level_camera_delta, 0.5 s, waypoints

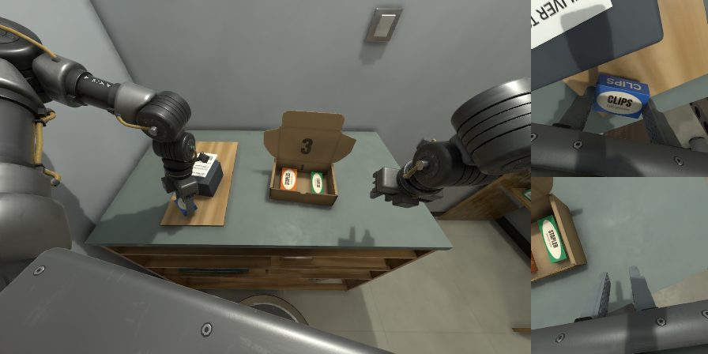R 306 385 268, 9 93 36, 97 0 -25, 27. L -254 475 303, -18 97 -16, 68 0 -73, 61. Base. Head 14 49. Camera 531, 0 76 65, 100 0 0

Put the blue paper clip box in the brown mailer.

R501500500 L634465505500415500495 B500500500 E499500
